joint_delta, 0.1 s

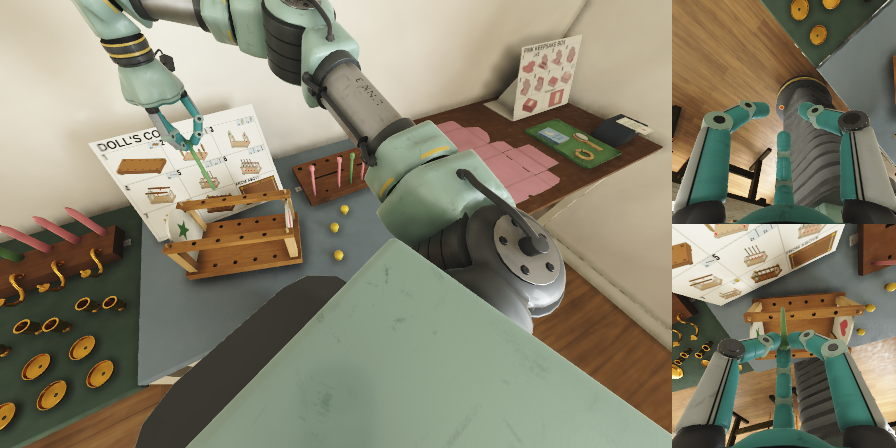R joints 106 18 -93 61 -121 123 -19, 607 -131 318, 0 0 -100, -94 -34 0, 9, tips 0 -12 146, 11 7 146, -10 5 146. L joints 109 74 -80 124 -124 142 -37, 339 369 321, 0 0 -100, 81 -58 0, 38, tips 0 27 146, 24 -14 147, -23 -14 147. Torso joints 365. Base. Head -46 54. Camera 77 -50 609, 40 -42 -81, -72 -70 0

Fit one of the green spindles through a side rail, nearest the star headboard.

R497455506477503496525491t500511494i484490489m516492490 L500499501500500500501501t500500500i500500500m500500500 B500500500
